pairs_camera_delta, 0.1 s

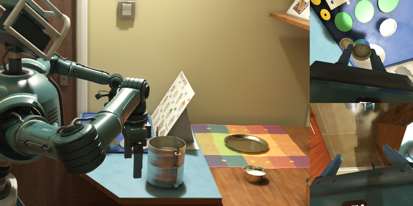R -61 164 1182, -4 95 31, -26 -32 91, 110. L -176 105 1941, -4 95 32, 52 -25 82, 47. Base. Camera 797, 5 -95 -31

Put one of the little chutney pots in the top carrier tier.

R: position x=+0 y=+0 z=+0 | L: position x=+26 y=-13 z=-44 rotation rx=-0.1 ry=-0.4 rz=+0.4 grip=-10 | base forward=+0 left=+0 turn_left=+0.0
